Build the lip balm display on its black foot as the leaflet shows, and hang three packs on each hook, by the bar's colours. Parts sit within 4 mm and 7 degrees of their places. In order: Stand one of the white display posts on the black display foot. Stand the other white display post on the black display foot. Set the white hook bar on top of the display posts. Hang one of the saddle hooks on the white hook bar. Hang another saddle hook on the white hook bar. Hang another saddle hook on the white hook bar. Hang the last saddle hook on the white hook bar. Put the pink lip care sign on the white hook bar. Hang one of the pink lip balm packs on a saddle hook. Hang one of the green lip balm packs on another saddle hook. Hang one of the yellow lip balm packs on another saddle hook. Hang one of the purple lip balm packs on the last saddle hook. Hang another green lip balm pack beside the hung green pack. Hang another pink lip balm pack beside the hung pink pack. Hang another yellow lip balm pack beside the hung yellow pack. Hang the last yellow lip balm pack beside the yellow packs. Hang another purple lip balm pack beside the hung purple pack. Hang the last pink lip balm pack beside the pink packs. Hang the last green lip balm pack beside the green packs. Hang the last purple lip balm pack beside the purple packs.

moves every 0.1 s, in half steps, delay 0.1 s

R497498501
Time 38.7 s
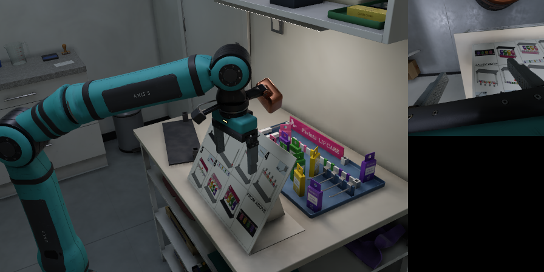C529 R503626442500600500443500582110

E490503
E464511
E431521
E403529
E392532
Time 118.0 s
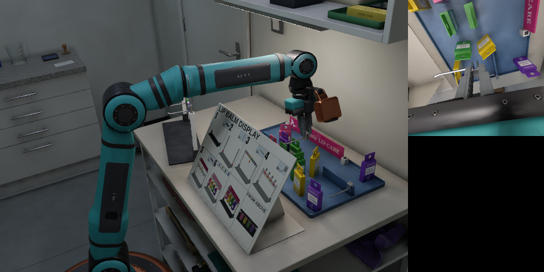C529 R563659528510598485592497539012

R390470593499508502500
R390470594501506503500
R389470593501506503500
R389470593502506501500
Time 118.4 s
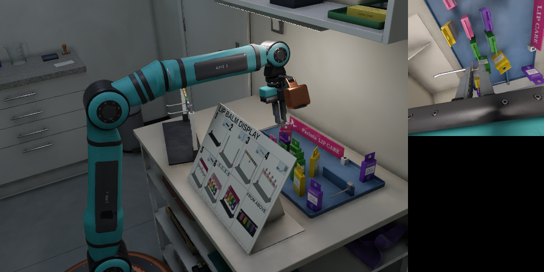C529 R545654543509598484594497535012

R390470592501508503500
R391470593501508503500
R390470594501508503500
R390470593499506502500
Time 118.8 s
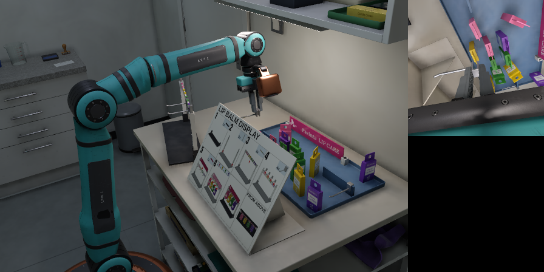C529 R527649559508598484595498531012

R390470591499506502500
R391470592501506502500
R389470593501508502500
R390470594
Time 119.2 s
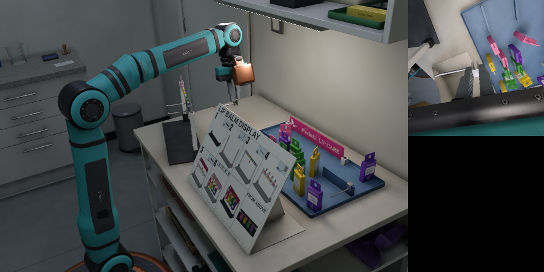C529 R509645574507598483596498527012

R390468593501508502500
R392470592501506502500
R391472590501508502500
R393476588501506502500
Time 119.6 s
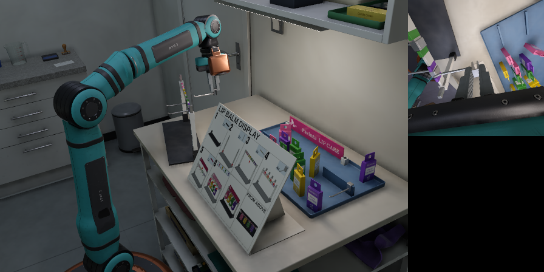C529 R491640590506598483597498523012

R399480586502506502500
R405486582502506502500
R411500574500506502500
R422514566
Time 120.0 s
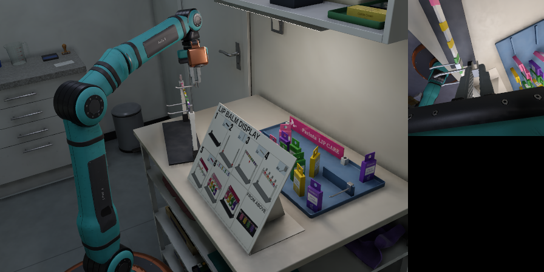C529 R474637604505598483598499519012

R442530548500504500500
R462538530
R481530513
hold
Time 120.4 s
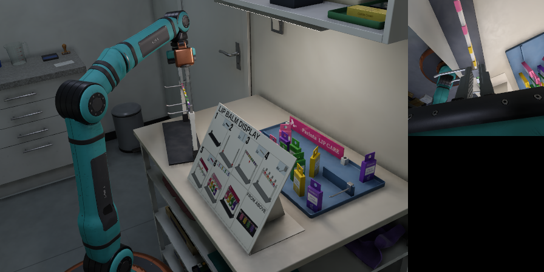C529 R463641614504598482599499517012

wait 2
R500498498
hold
R501498496
R503498494
hold
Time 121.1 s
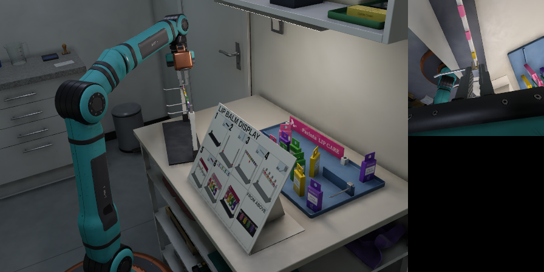C529 R462643615504598483599499517012

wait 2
R499498496
R499500496
hold
R499504496
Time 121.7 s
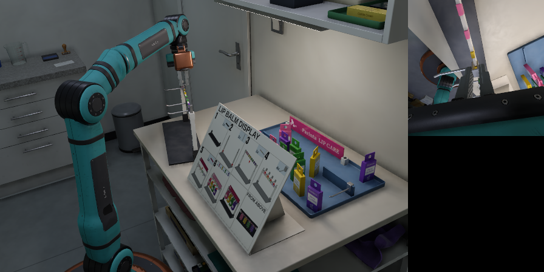C529 R462643614504598483599499517012

R498508498
R498512498
R498512498
R501512496
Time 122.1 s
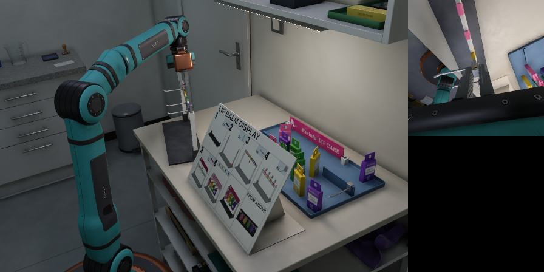C529 R462645614504598483599499517012

R501510496
R501512496
R498512498
R498512498
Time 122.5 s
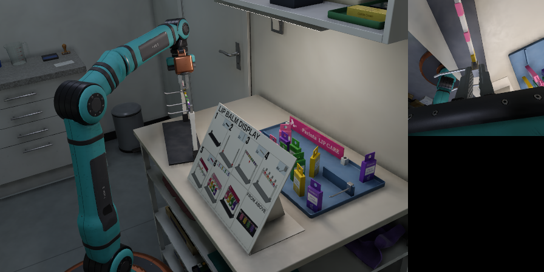C529 R462647614504598483599499517012

R498512498
R501512496
R501512496
R501510496
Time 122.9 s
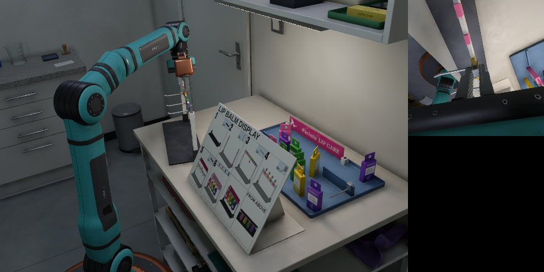C529 R462650614504598483599499517012

R498510498
R498508498
hold
hold
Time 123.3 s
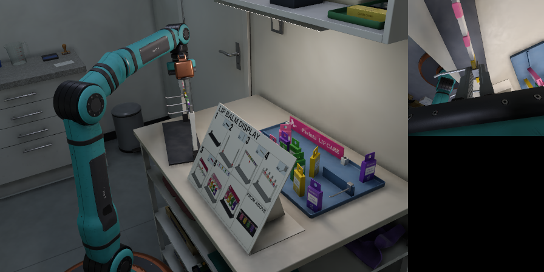C529 R462652614504598483599499517012

R500500498502500502513
hold
hold
R499498496500500500500
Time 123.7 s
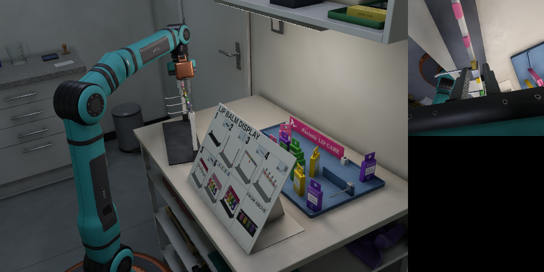C529 R462652614503598483599500517025

hold
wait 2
R499478506
R500460510
R512446504
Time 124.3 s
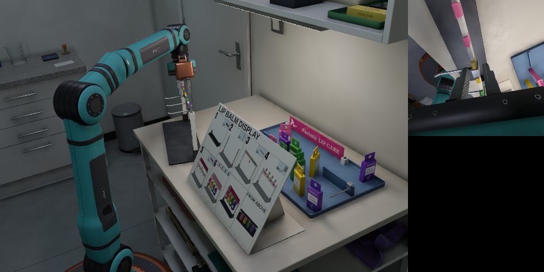C529 R462652614503598483599500517025

R529448487500498498500
R558462459500496498500
R580480434500494498500
R594500417500494500500
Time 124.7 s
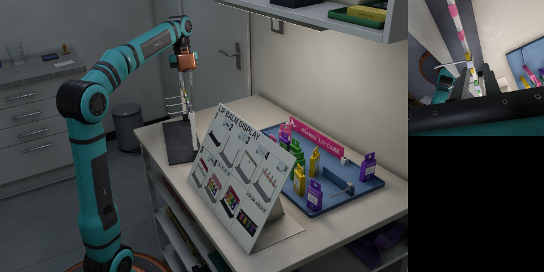C529 R466644613504598483598499518025

R598512409500494500500
R600520404500494500500
R602524403500494498500
R603526401500494498500
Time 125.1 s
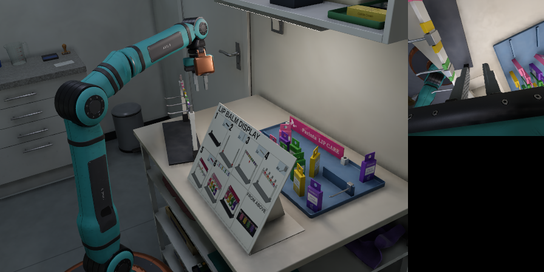C529 R482645600504599483598500521025

R602528402500494498500
R603528403499494498500
R602528401499494498500
R603528402499492498500
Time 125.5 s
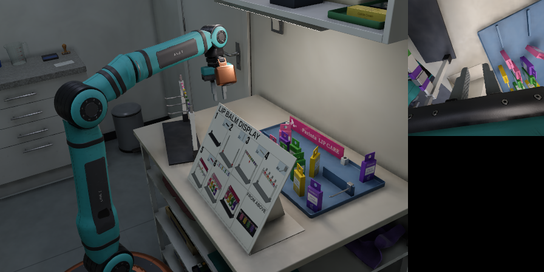C529 R500650584505599484597499524025

R602526403
R603526404501494498500
R602528404501494498500
R603528403499492498500
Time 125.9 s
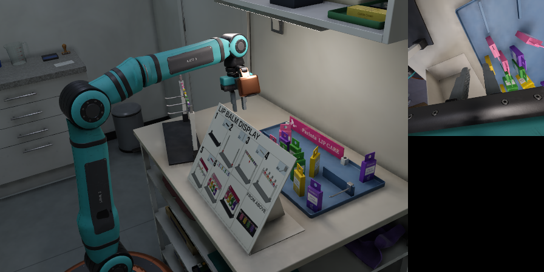C529 R517654568506599484596499528025

R602528403499492498500
R602528402499494497500
R601528403499494497500
R602528404499494497500
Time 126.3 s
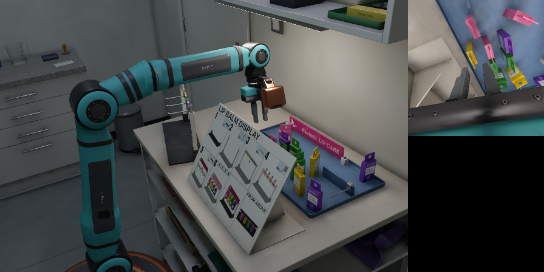C529 R534659552507599485595499532025

R601528404499494497500
R602530405499494497500
R601528405501494498500
R603528404501494498500
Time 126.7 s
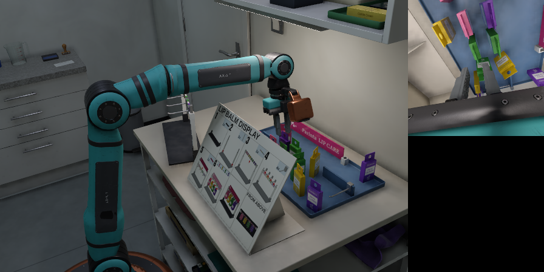C529 R551664536508599485593498535025

R602528404499494497500
R601528405499494497500
R599528406499494497500
R597528408499494497500
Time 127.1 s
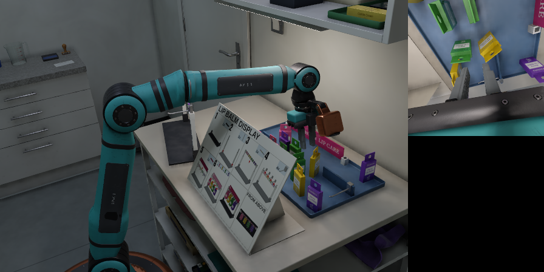C529 R569669520509599485592498539025

R594528412499494497500
R590532415499494497500
R584532422501494498500
R567534436
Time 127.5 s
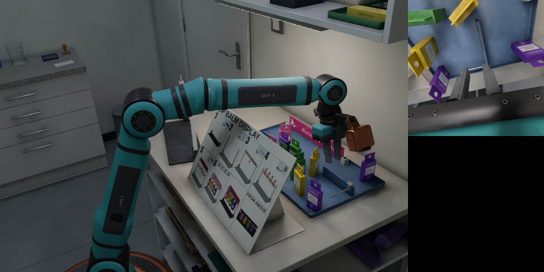C529 R585675505510598486591497542025

R548534454
R526522475498498499500
R510510489
hold
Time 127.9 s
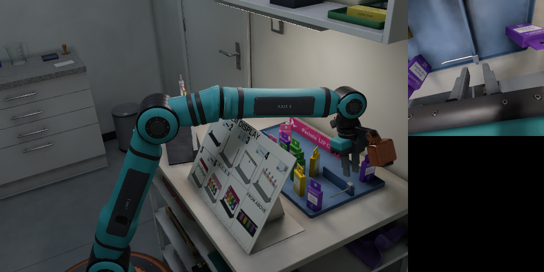C529 R595681495510599486590497544025

hold
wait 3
R496496504
hold
hold
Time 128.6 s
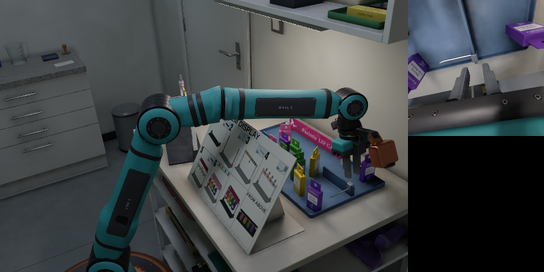C529 R596681495511598486590497544025

hold
hold
R496508500
R497522501
R496538503
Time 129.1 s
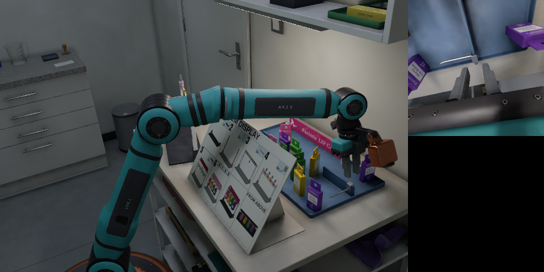C529 R595681496511598486590497544025

R496548503
R496546503
R497538501
R497522501
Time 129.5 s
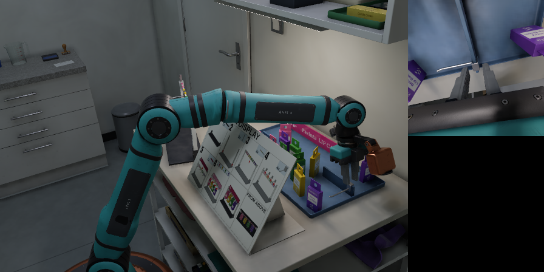C529 R595689496511598486590497544025

hold
hold
hold
R498496499501500498475
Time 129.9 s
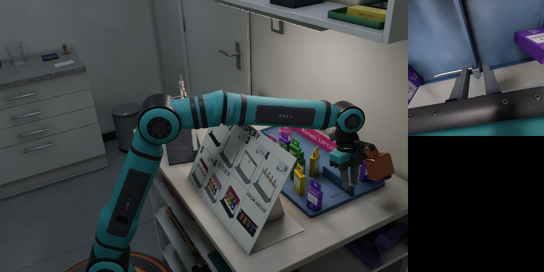C529 R595692496511598486590497544025

hold
hold
hold
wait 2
R497474501
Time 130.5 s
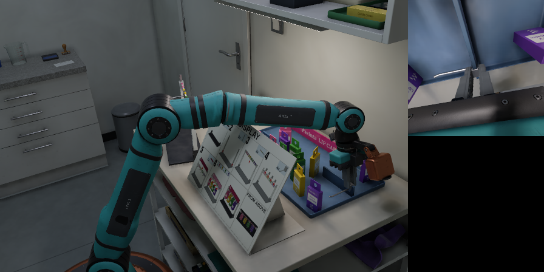C529 R595692496511598486590496544012

R497450501
R492416507
R484398514
R467392531500502500500
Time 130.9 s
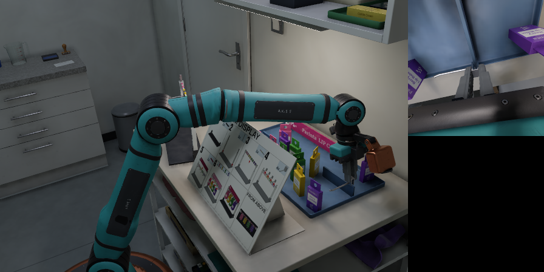C529 R595684496511598486590496544012

R451396545
R433412563499504502500
R420426577499504502500
R411444588499506502500
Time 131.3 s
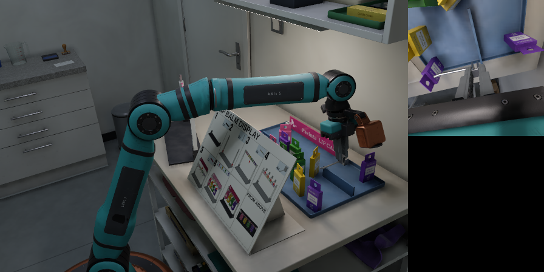C529 R587668504511598486590496543012

R405454594500506500500
R400464597500506500500
R399468599502506501500
R398472599501506503500
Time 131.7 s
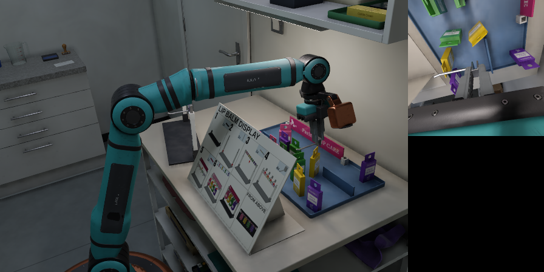C529 R571660520510598485592496540012

R398472600501506503500
R398474600499506502500
R397474601500506500500
R396472601502506501500
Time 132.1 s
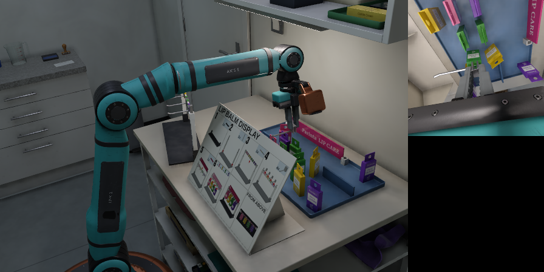C529 R555656536509598484593497536012

R397472600502506501500
R398472601501506503500
R399474602501506503500
R396474601501506503500
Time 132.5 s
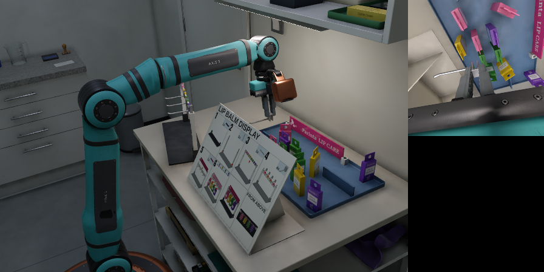C529 R538652553509598484594497533012

R398474600502506501500
R397474601500506500500
R399472600502506501500
R398474600501506503500
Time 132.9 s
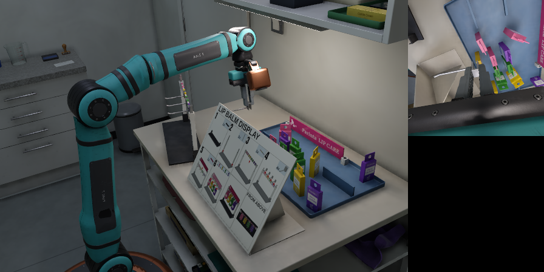C529 R521648570508598484596497529012

R399474601501506502500
R398474599
R399474600501506502500
R398472599501506502500
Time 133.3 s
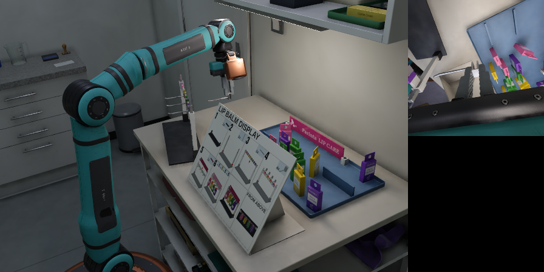C529 R504644587507598484596497526012

R398472601501506502500
R398474600500506502500
R399474601501506502500
R400476600501506502500
